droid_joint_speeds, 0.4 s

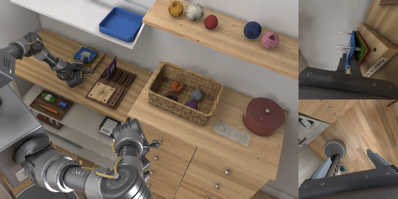R joints -13 127 16 140 -61 22 156, 327 -413 338, 0 0 -100, 0 -100 0, 110. L joints 67 29 -126 73 -1 -88 -132, 669 415 69, 74 65 -15, -14 -6 -99, 13. Torso joints 854. Base. Camera -32 -734 1415, 47 39 -79, 72 -68 9

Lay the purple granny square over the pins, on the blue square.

[0.00, 0.00, 0.00, 0.00, 0.00, 0.00, 0.00, 0.00, 0.01, 0.02, 0.00, 0.24, -0.02, -0.22, 0.01, 0.88, 0.000, 0.000, 0.000, 0.000]
